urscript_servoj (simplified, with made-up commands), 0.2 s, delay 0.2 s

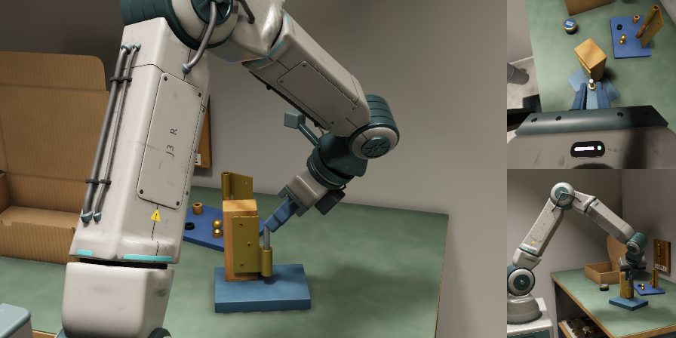R joints -11 29 -34 107 -123 -73 -133, 544 12 1002, 9 62 -78, 99 -14 0, 17. Torso joints 504. Base. Camera -394 -332 1494, 86 35 -38, 37 -93 -1
servoj([-0.1904, 0.5039, -0.5871, 1.8666, -2.1429, -1.2707, -2.3246])
rq_move(216)
set_torso([0.504])
set_base([0.000, 0.000, 0.0000])

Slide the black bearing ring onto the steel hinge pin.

servoj([-0.2881, 0.3967, -0.5999, 1.8816, -2.1311, -1.1918, -2.1065])
set_base([0.000, 0.000, 0.0001])
